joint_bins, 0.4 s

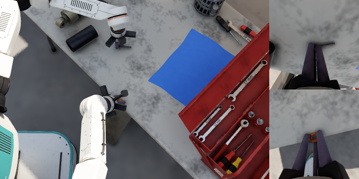R joints 107 -9 62 95 58 50 29, 518 280 6, 37 38 -85, 91 -31 27, 27. L joints -50 94 -139 100 62 96 -112, 512 560 12, 1 0 -100, 99 -10 1, 9. Torso joints 590. Camera 539 -141 1309, 3 34 -94, 100 0 4

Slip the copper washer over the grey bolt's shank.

130 131 128 137 120 129 137 58 128 128 128 128 128 128 128 0 128
